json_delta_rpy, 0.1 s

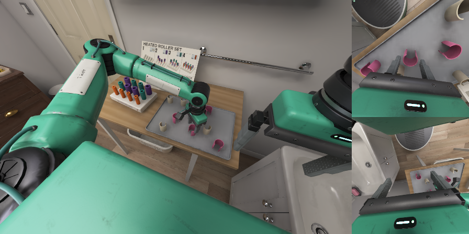R 269 -105 347, 0 1 -100, 0 100 1, 110. L 475 78 68, 1 0 -100, 68 73 0, 54. Camera 125 29 560, 59 24 -77, 38 -92 0

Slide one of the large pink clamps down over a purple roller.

{"left": {"position": {"x": 0.4, "y": 0.0, "z": -7.5}}}
